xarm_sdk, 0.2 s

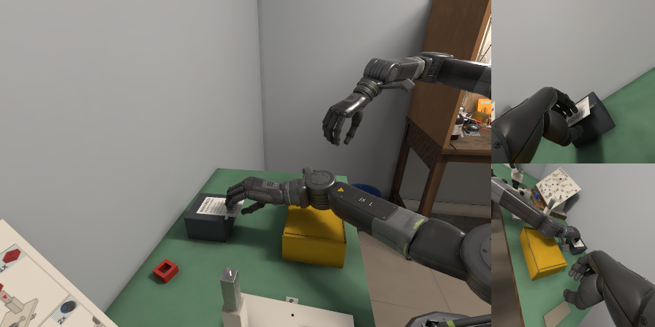R 487 -226 194, 15 10 -98, 80 58 18, 26, tips 15 26 124, 21 68 125, 4 67 126, -13 68 122, -27 70 109. L 765 -32 81, 67 -2 -75, -74 2 -67, 25, tips 15 -27 124, 21 -67 125, 4 -67 125, -12 -68 122, -28 -70 110. Base. Camera 618 483 471, 20 -87 -44, -98 -19 -7
right.set_servo_cartesian([487.3, -225.8, 194.1, 169.7, 0.2, 126.0])
right.set_gripper_position(232)
right.move_thumb(14.9, 26.1, 124.3)
right.move_index(21.3, 67.5, 125.0)
right.move_middle(4.0, 67.1, 125.8)
right.move_ring(-12.9, 67.5, 122.0)
right.move_little(-27.4, 70.0, 109.2)
left.set_servo_cartesian([765.4, -32.4, 80.5, -138.2, 0.0, -91.9])
left.set_gripper_position(224)
left.move_thumb(15.1, -26.9, 124.1)
left.move_index(21.1, -67.0, 125.3)
left.move_middle(4.2, -67.4, 125.0)
left.move_ring(-12.2, -68.2, 121.7)
left.move_little(-27.6, -69.6, 109.5)
base.move(0.0, 0.0, 0.0)

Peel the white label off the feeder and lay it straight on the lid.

right.set_servo_cartesian([487.3, -225.6, 194.1, 169.7, 0.2, 126.0])
right.set_gripper_position(234)
right.move_thumb(14.4, 25.7, 124.0)
right.move_index(21.3, 67.7, 125.0)
right.move_middle(4.0, 67.0, 125.9)
right.move_ring(-12.9, 67.4, 122.1)
right.move_little(-27.2, 70.2, 109.2)
left.set_servo_cartesian([765.2, -32.3, 80.6, -138.2, 0.0, -91.9])
left.set_gripper_position(204)
left.move_thumb(15.1, -28.9, 124.1)
left.move_index(21.1, -64.0, 125.3)
left.move_middle(4.2, -65.4, 125.0)
left.move_ring(-12.2, -65.2, 121.7)
left.move_little(-27.6, -66.6, 109.5)
